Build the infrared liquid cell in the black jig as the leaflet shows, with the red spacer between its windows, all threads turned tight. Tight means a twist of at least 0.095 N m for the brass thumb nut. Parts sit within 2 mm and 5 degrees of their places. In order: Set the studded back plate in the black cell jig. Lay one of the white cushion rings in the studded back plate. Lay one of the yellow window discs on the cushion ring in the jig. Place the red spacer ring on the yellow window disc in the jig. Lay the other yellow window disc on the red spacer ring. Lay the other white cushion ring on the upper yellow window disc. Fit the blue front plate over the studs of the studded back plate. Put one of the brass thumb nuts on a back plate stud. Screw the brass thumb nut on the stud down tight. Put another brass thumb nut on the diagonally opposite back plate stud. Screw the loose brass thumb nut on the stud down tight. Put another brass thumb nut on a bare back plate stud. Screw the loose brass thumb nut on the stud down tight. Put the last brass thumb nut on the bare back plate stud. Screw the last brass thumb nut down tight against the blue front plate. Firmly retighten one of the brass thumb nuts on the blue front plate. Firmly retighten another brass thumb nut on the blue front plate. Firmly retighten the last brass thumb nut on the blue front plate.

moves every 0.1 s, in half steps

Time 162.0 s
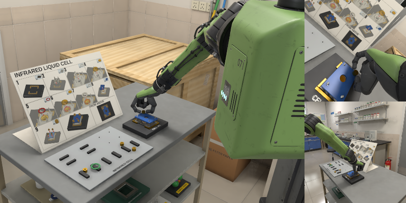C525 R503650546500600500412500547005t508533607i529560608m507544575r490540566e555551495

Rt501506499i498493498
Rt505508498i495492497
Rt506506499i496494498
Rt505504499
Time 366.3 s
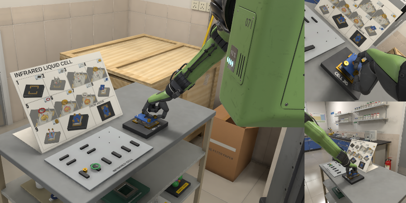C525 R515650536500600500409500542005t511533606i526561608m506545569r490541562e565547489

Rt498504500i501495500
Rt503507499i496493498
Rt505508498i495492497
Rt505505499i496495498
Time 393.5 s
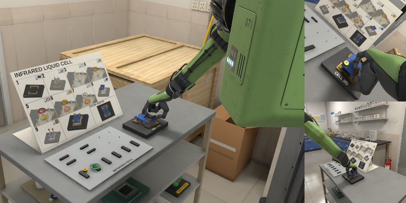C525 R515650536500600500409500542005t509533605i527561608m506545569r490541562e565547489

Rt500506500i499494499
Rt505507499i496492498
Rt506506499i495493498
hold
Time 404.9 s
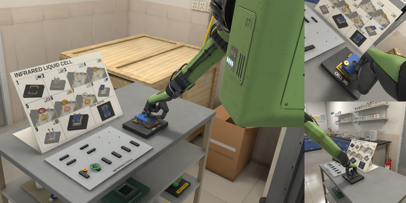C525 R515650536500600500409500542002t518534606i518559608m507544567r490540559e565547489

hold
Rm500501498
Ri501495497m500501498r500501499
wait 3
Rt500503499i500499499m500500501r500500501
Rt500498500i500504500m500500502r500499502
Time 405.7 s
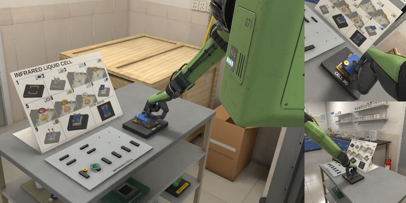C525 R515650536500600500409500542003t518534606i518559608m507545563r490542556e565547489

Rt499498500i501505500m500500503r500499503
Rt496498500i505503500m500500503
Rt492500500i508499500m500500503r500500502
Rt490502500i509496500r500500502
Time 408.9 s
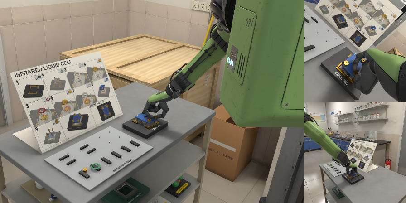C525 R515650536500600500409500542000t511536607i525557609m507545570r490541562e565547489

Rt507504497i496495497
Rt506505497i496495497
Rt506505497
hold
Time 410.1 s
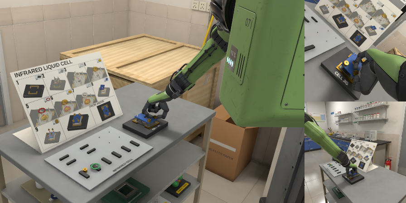C525 R515650536500600500409500542005t510533606i526561608m507545570r490541562e565548489

Rt499505500i501494499
Rt504507499i496493498
Rt505508498i495492497
Rt505504499i496495499
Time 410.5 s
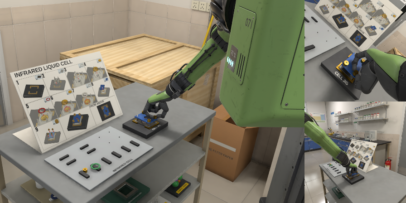C525 R515650536500600500409500542000t509537606i527556607m507545570r490541562e565548489

Ri496496498
Rt506504498
Rt506504497i496496497
Rt506504497i496496497
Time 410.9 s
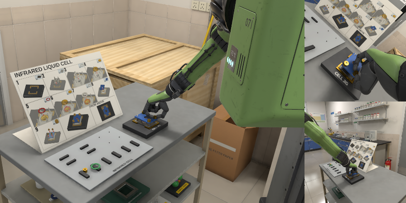C525 R515650536500600500409500542000t512535607i524557608m507545570r490541562e565547489

Rt506505497
Rt506505497i497495497
Rt506506497
hold
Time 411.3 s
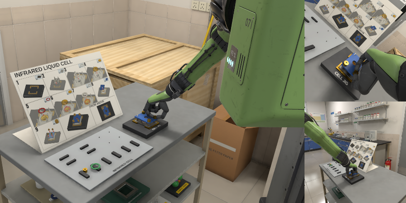C525 R515650536500600500409500542002t516534606i519559608m507545570r490541562e565548489

Rt502499500i499501500
Rt502498500i499505500
Rt501498500
Rt497498499i503503499
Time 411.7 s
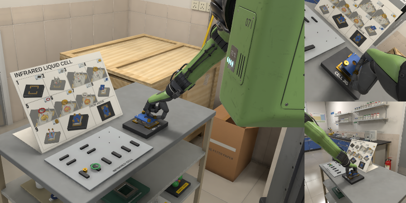C525 R515650536500600500409500542006t519532606i518562608m507545570r490541562e565548489

Rt492500500i507499500
Rt489502500i510497500
Rt491503500i508495500
Rt496504499i503495499
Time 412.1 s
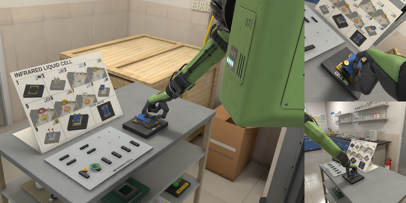C525 R515650536500600500409500542004t508533606i528560608m507545570r490541562e565548489

Rt502506499i498493498
Rt505508499i495492498
Rt506505499
Ri496496498
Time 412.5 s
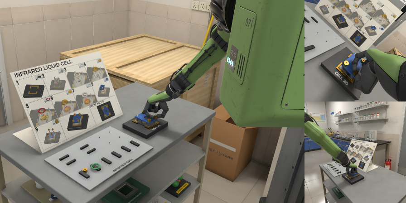C525 R515650536500600500409500542000t509537606i526556608m507545570r490541562e565547489

Rt506504498
Rt506504498i496496497
Rt507504497i496496497
Rt508504497i496496497
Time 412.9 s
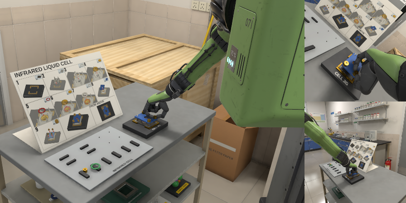C525 R515650536500600500409500542001t511535607i523558609m507545570r490541562e565547489

Rt508505497i497495497
Ri497495497
Rt506506497
Rt504499500i499500500
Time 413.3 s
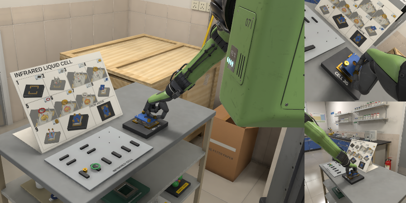C525 R515650536500600500409500542002t516534606i518559609m507545570r490541562e565548489

Rt503498499i500503499
Rt502497499i499505499
Rt499498499i501504499
Rt494500500i506501500
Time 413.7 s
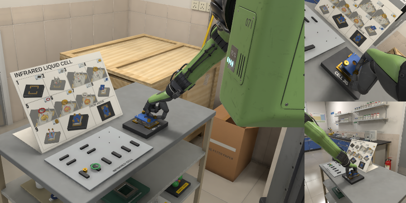C525 R515650536500600500409500542007t518531605i518563608m507545570r490541562e565548489

Rt490501501i509497501
Rt489502500i509496500
Rt494503500i505495500
Rt500506499i500494498
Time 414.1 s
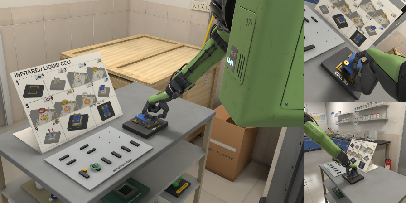C525 R515650536500600500409500542004t507533606i528560608m507545570r490541562e565548489

Rt505508499i496492498
Rt505508499i495493498
Rt505504499
Rt506504498
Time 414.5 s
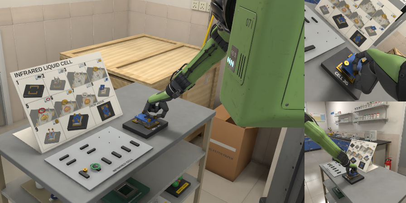C525 R515650536500600500409500542000t508537607i526556608m507545570r490541562e565547489

Rt507504497i497496497
Rt507504497i496496497
Rt507505497i495496497
Rt507505497
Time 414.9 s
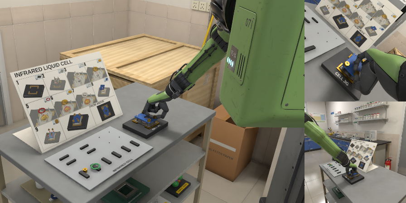C525 R515650536499600500409499542001t513535606i523557608m507545570r490541562e565548489

Ri496495497
Rt506506497i498495497
Rt504506497
Rt502503498i500498499
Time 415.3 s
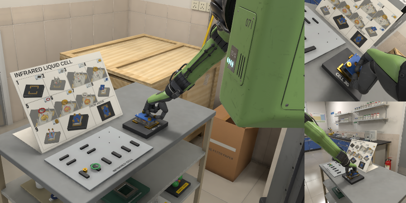C525 R515650535499600500409499542000t519535606i519557607m507545570r490541562e565548489

Rt500499499i499503500
Rt500496500i499507501
hold
Rt499497500
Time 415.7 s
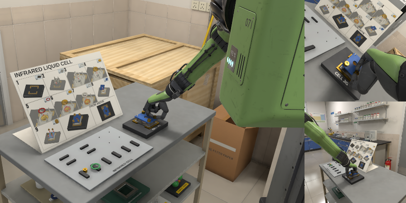C525 R515650536500600500409500542006t519532606i518562608m507545570r490541562e565548489

hold
Ri501500500
Ri500500499
Rt500499501i500501500m500499502r500500502
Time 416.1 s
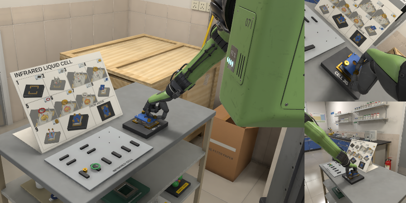C525 R515650536500600500409500543008t519531606i518563608m507545570r490541562e565548489

Rt499498501m500499504r500499504
hold
Rt499497500i500502500
Ri499502500
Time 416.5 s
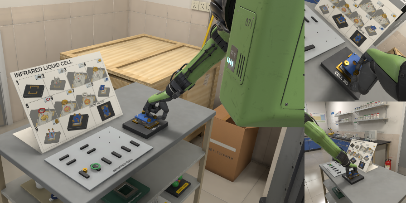C525 R515650536500600500409500542010t518529606i518565608m507543574r490540566e565548489

hold
R500502500
hold
R500502498
hold
R500502498500500500500
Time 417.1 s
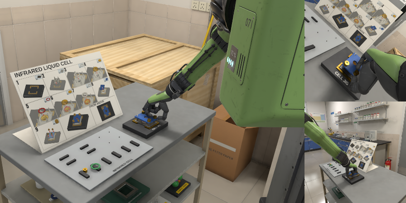C525 R515651536499600500409499543012t518528606i517566608m507544574r490540566e565548489

hold
R500500500
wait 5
R500498500t500503500i500497500
Rt500505500i501495500
hold
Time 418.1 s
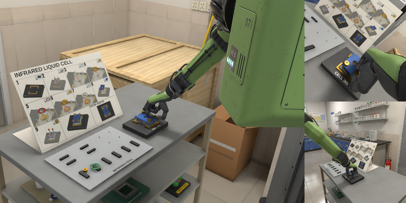C525 R515651536500600500409500542007t518531606i518563608m507544574r490540566e565548489

Ri501495500
Rt500502500i500495500
Ri500495500
Rt500502500i500501500
R502500498t500500499i500498498
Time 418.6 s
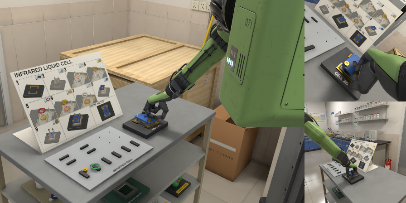C525 R515650536500600500409500542004t517533607i518560608m507544574r490540566e565548489

R502502498t501503498i501495497m500500497r500500497
Rt501505497i502492496
Ri501493497m500500497r500500497
R502502498t500506498i501492497m500500497r500500497
Rm500500497r500500497
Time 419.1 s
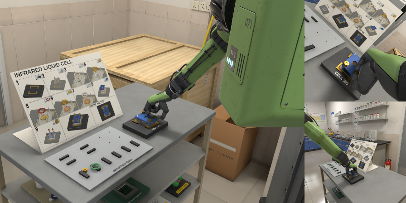C525 R515651536499600500409499542003t518533606i518559607m507544571r490540563e565548489

Rm500500497
Rm500500497r500500497
R502502498
Rm500500497r500501497
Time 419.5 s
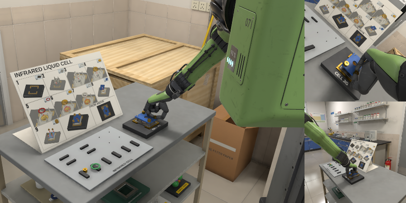C525 R515651536499600500409499542003t517533606i518559608m507544567r490540559e565548489

hold
Rm500500497r500501498
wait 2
R500500500t501508496i502491495m500501500r500502500
Rt502513493i503486492r500501500
Rt502516491i503484490
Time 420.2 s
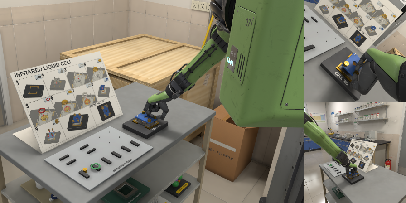C525 R515651536499600500409499542003t517534606i518559608m507544563r490543556e565548489

R500500500500502500500t501511494i502488493m500501499r500500499
R500500500498512498500t502512494i503487493
R500500500497524495500t502514492i503485491
R502500500497532495500t502516491i503484490
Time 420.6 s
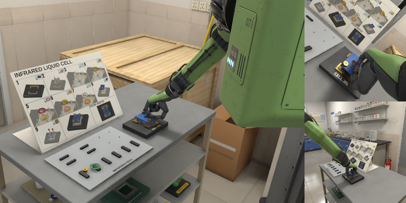C525 R515651537501600500413501550003t518534606i521558608m507545563r490543555e565547490

R500500498498534498500
R502500498500534498500
R502500500500534498500t504516491
R504500501502534500500
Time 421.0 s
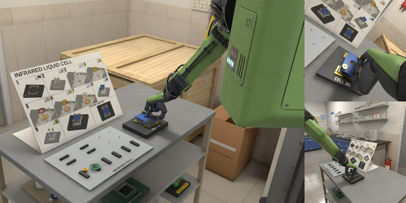C525 R515650536501600499428502569003t515534606i519558608m507545563r490543555e565544491

R504500501502532502500
R504500499503532505500
R504498499503530505500
R504498499502520502500
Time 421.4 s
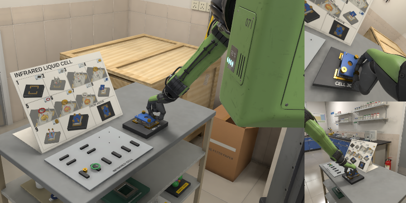C525 R515651536499600501445498584003t514534606i519558608m507545563r490543555e565544491

hold
Rt507516490
R502498500500500500500
Rt505512494i501488493
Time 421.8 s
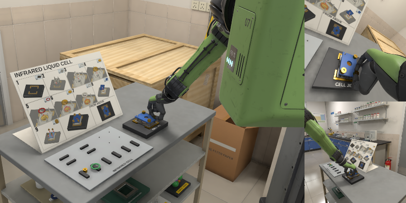C525 R515651536498600501448498585003t515534606i519558608m507545563r490543555e565544491

Rt501504498i500496498
Rt498499500i500501500
Rt498498500i500502500
R500500498t499496501i500503500
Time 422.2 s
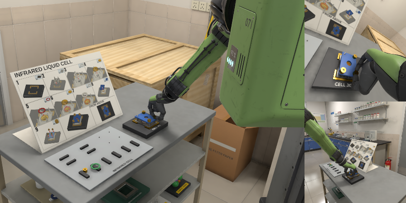C525 R515650536498600501448498585005t514533606i518560608m507545563r490543555e565543491

Rt500497500i501503500
hold
Rt501500500i500502500m500499503r500499503
Rt502501500m500499506r500499505
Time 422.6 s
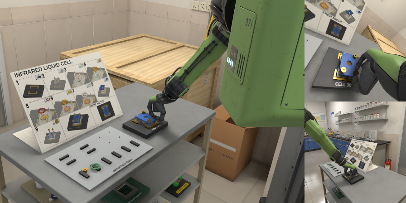C525 R516650536498600501448498585009t514530607i519563608m507545563r490543556e565544491

Rt503501500i499501500r500499506
Rm500500506r500499506
Rm500500505r500499505
Rm500499505r500499504
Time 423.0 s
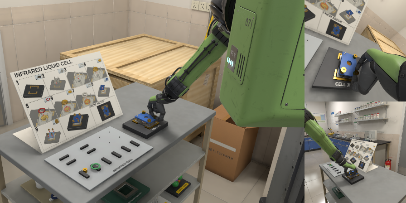C525 R516650536498600501448498585008t517531607i518563608m507544571r490541564e565544491

hold
hold
R500482500503502496500
R500468500503504492500
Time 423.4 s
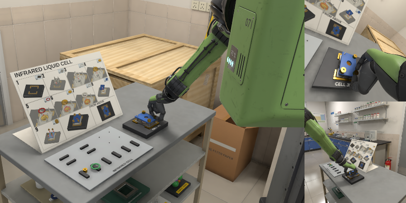C525 R516649536499600502449498586008t517531607i518564608m507543574r490540566e564542492

R498462500503504492500
R498468498501504492500
R500480498
R500492498
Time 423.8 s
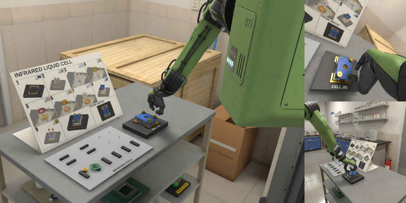C525 R515643536504600503451499587008t517531607i518564608m507543574r490540566e557531496

hold
hold
hold
hold
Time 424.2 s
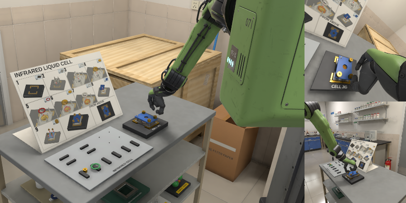C525 R515643536504600503451499587008t517531607i518564608m507543574r490540566e556530496

B504500497
B516500490
B532499479
R496502499500500498500 B545499470
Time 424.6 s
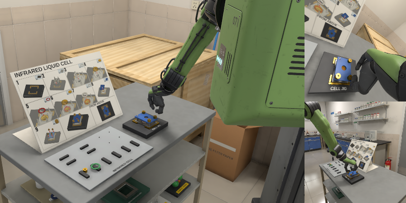C525 R515643538504600503454499589008t517531607i518564608m507543574r490540566e553530496

B552498466
B551499467
B543499472
B529499481
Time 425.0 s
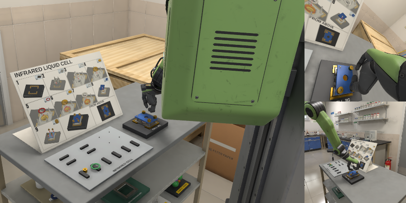C525 R508643541505600503462499593008t517531607i518564608m507543574r490540566e544530496

R506498499
hold
hold
hold
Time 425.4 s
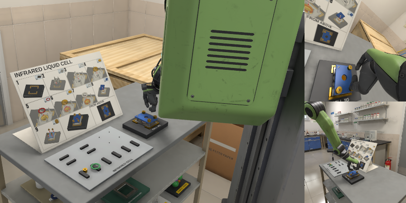C525 R509643541505600503463499593008t517531607i518564608m507543574r490540566e543530496

hold
hold
hold
hold
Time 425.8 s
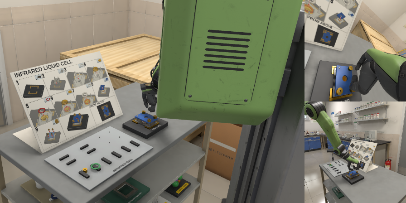C525 R508643541505600503463499593008t517531607i518564608m507543574r490540566e543530496

R499498496
R486498477505494495500
R473500457508486489500
R463498441507476485500
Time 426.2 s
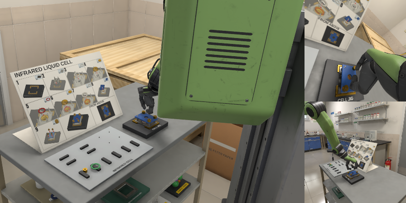C525 R505643535509599507457498590008t517531607i518564608m507543574r490540566e542530496

R460498434503468484500
R461498433498466486500
R462498435496464487500
R461500433493464491500
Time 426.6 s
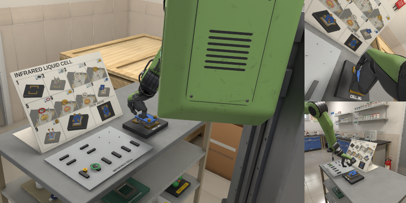C525 R497642521518598510435504576008t517531607i518564608m507543574r490540566e539528497

R457500428493466495500
R455500419491474503500
R450498412492480509500
R449498408494484513500
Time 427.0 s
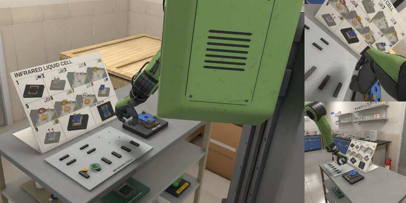C525 R487642504514599508422506563008t517531607i518564608m507543574r490540566e542532496

R447500408494488513500
R447500408493492515500
R447500408493494515500
R446500410492496513500
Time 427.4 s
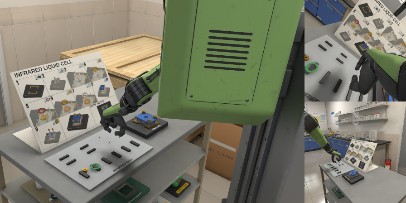C525 R476642484503600504419501558008t517531607i518564608m507543574r490540566e553549487

R444500409492496513500
R446500410492496511500
R448500412492496509500
R454498421493496507500
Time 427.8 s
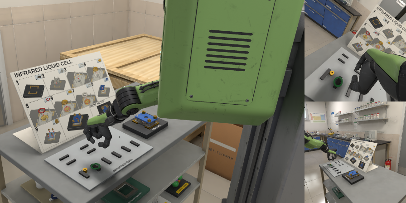C525 R464642466496600498417498556008t517531607i518564608m507543574r490540566e556570470

R461498433493496505500
R470500448495496503500
R480500462498496502500
R490500478498496502500
